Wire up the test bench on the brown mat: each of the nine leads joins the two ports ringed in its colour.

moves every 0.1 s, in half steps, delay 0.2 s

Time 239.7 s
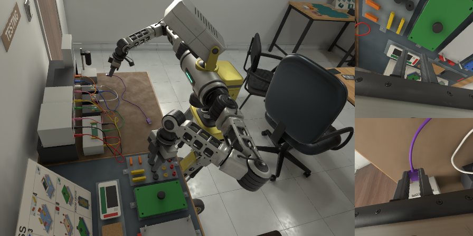C543 R432716559463593495511499401019e511646602 L509682379478597486554500416026e584642353

R466514489500488500500
R482508495
R494502498
hold
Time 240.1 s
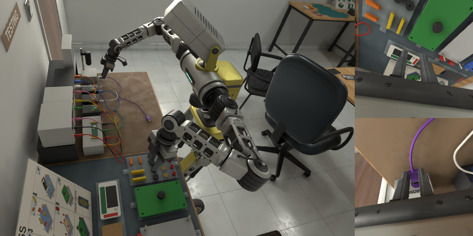C543 R423719556464593489528499404019e502645598 L509682379478597486554500416026e584642353

hold
R498500500502498500500
R496500500
R494500498
R492500496
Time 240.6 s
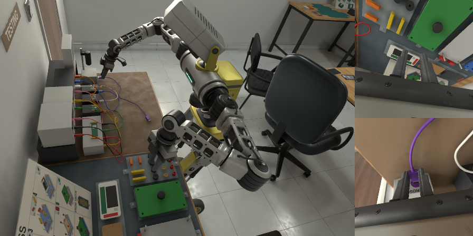C543 R422719556464593489529500404019e501645597 L510682379478597486554500416026e584642353

R488500496e488490488
R486500497
R484500495
R480500495500500502500
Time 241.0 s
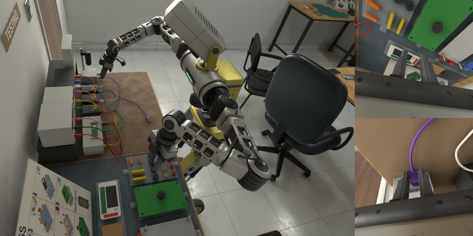C543 R421719556465593489529500404019e499643596 L510682379478597486554500416026e584642353

R478500495
R474500493
R472502491
R470502491
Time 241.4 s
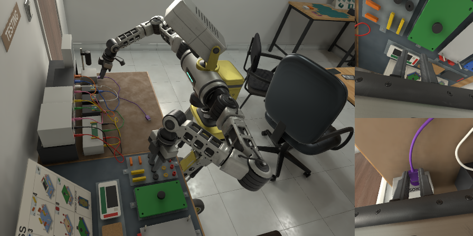C543 R420719556466594490529500404019e498643595 L510682379478597486554500416026e584642353

R470502491
R496504500500500500500
hold
hold
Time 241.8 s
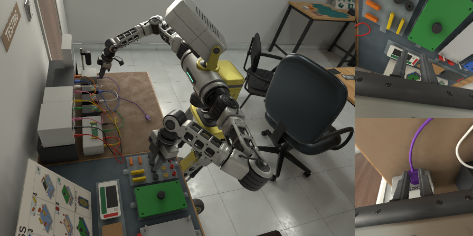C543 R420719556467594490529500404019e496643594 L510682379478597486554500416026e584642353

hold
R496504500
hold
R500502500500500500500
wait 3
